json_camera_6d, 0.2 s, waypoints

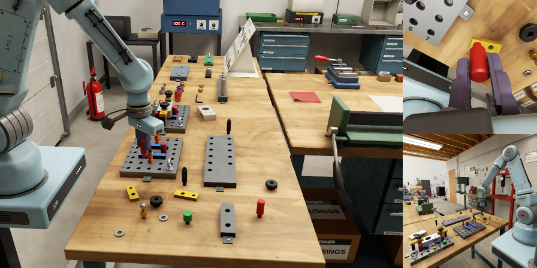R -169 25 994, -1 89 46, 74 31 -59, 18. Base. Camera 600, 2 -89 -45
{"arm": {"position": [-0.169, 0.025, 0.994], "rotation": [0.673, -0.331, 0.661, 0.740, 0.315, -0.595], "gripper": 0.018}, "base": [0.000, 0.000, 0.000]}

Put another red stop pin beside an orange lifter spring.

{"arm": {"position": [-0.195, 0.001, 1.073], "rotation": [0.674, -0.322, 0.665, 0.739, 0.324, -0.591], "gripper": 0.014}, "base": [0.000, 0.001, 0.000]}
